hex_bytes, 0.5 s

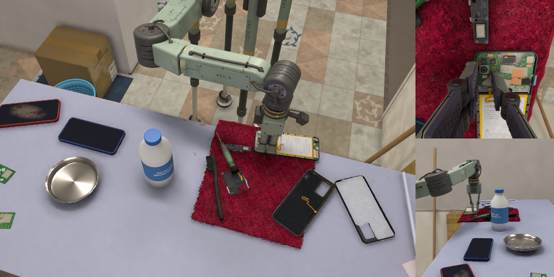R 169 846 572, 0 100 -1, 16 1 99, 16. Camera 886, 1 82 57, 100 -1 0

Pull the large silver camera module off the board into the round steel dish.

81D8038B381C80A800DD4
